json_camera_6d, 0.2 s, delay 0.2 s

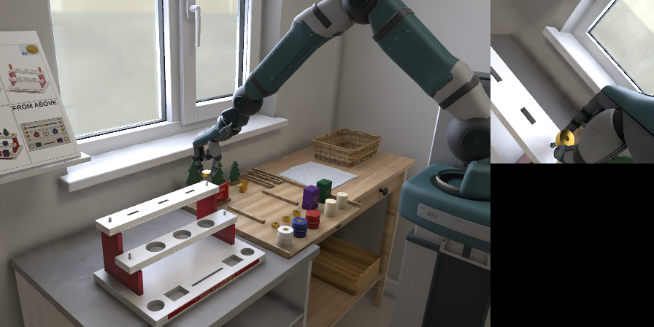R -105 20 1168, -3 94 34, -85 -20 48, 11, tips 15 28 124, 15 63 126, 6 45 63. Base. Camera 1439, 3 -94 -35
{"arm": {"position": [-0.105, 0.020, 1.168], "rotation": [-0.521, 0.279, -0.806, -0.853, -0.204, 0.481], "gripper": 0.011, "thumb": [0.015, 0.028, 0.124], "index": [0.015, 0.063, 0.126], "middle": [0.006, 0.045, 0.063]}, "base": [0.000, 0.000, 0.000]}

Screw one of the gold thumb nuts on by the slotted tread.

{"arm": {"position": [-0.105, 0.025, 1.170], "rotation": [-0.524, 0.281, -0.804, -0.851, -0.208, 0.482], "gripper": 0.000, "thumb": [0.016, 0.037, 0.122], "index": [0.017, 0.054, 0.123], "middle": [0.006, 0.045, 0.062]}, "base": [0.000, 0.000, 0.000]}
